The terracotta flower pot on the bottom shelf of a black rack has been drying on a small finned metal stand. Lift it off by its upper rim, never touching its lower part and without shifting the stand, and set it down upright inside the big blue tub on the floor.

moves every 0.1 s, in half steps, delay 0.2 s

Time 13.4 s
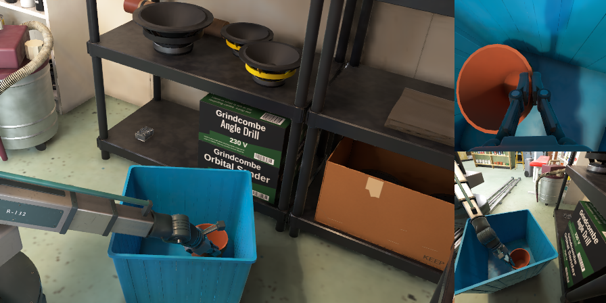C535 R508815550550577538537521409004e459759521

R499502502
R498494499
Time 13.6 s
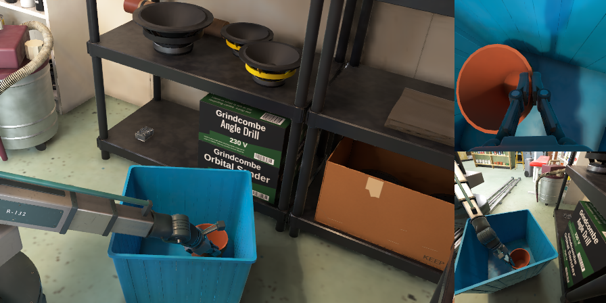C535 R508815550551577538537521409005e458759521

R491474492
R481450486500500500540
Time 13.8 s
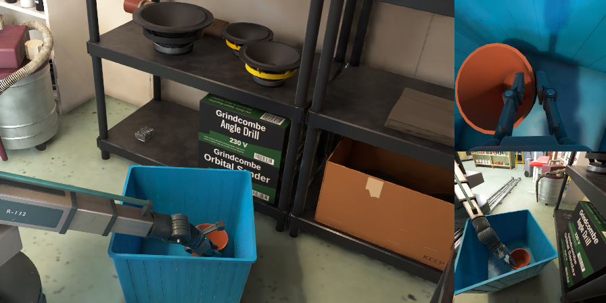C535 R508815550551577538537520409019e458760521

R474418481500502504540
R472394480497506508540
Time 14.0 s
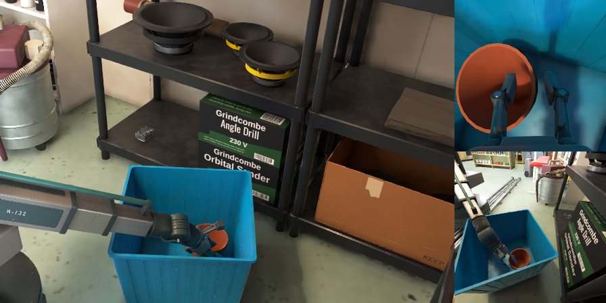C535 R508814550551577538537520409043e458759521

R472376480497508512537
R473370483495510516500
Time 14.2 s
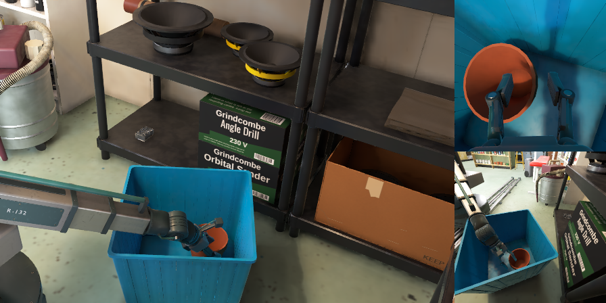C535 R506809549551578538536520409059e456754520

R468368480495510516500
R463370477495510516500
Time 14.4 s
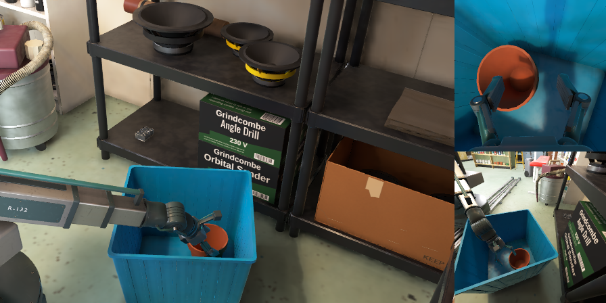C535 R504802547549579537535521409079e454745519

R456372473495510516500
R450376467495510516500
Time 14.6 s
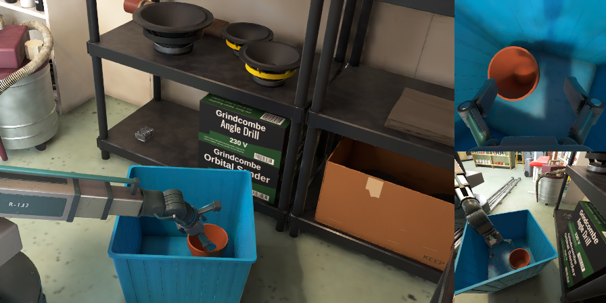C535 R502792546547581534532521407096e453735519

R445378464494510517500
R442382461497510517500
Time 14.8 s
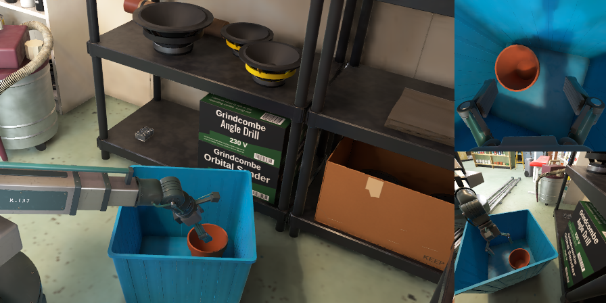C535 R498779544544584531527521406096e450725518

R443386462497508517500
R447398467496508514500
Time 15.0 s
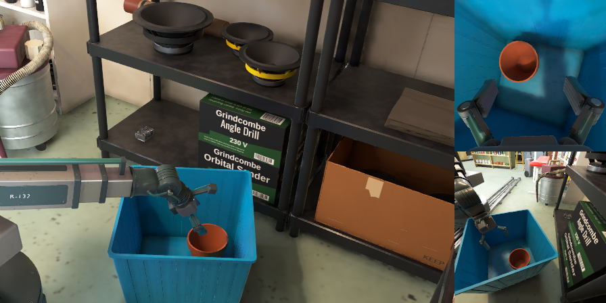C535 R494769541541587529524521405096e448716516

R463428477
R478460486499504506500
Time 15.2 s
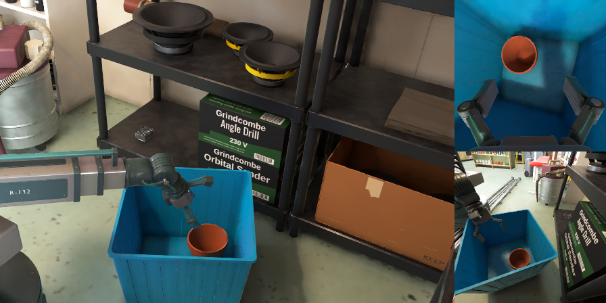C535 R490762539538588527521521404096e445707514

hold
R498496499
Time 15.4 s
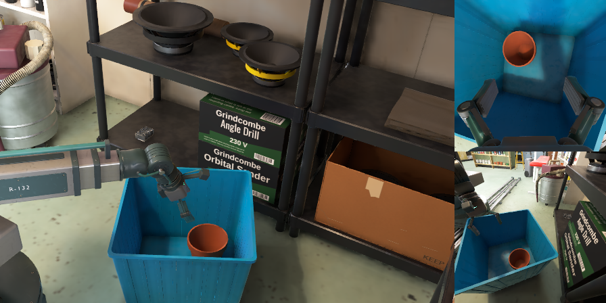C535 R485753536535590525518520404096e442701513

hold
hold
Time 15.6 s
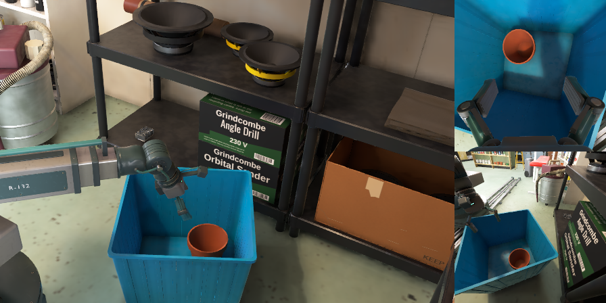C535 R485751535534591525517520404096e441699512

hold
hold
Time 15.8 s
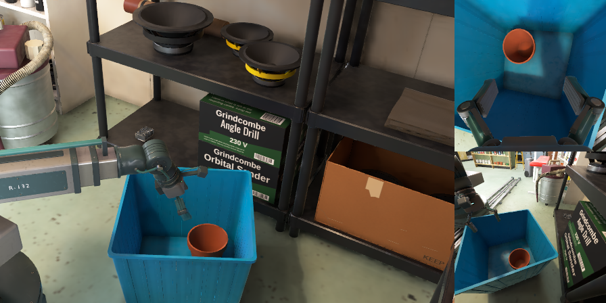C535 R484751535534591525517520404096e442699512

hold
hold
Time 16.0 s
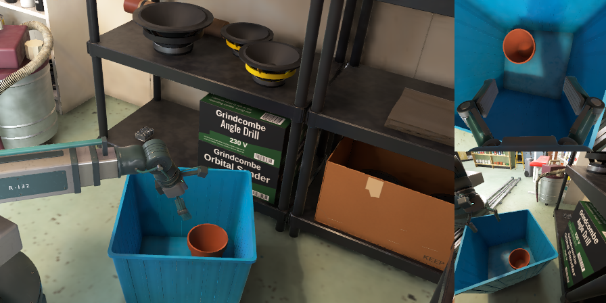C535 R484751535534591525517521404096e442699513

hold
hold
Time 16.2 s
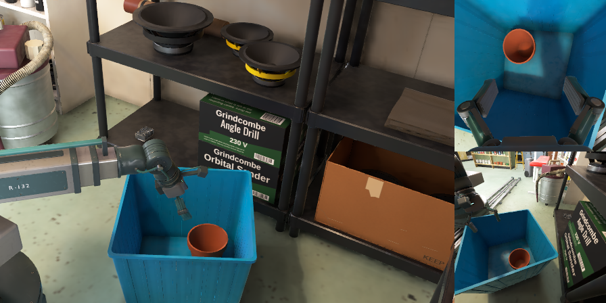C535 R485751535534591525517521404096e442699513

hold
hold
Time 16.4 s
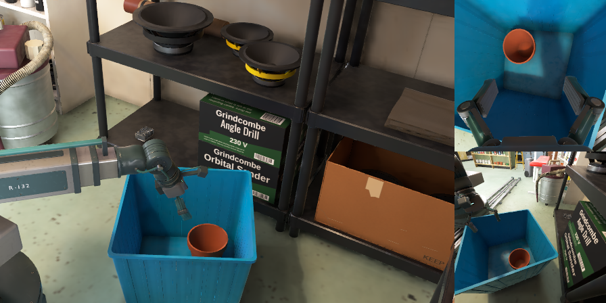C535 R485751535534591525517521404096e442699513

done
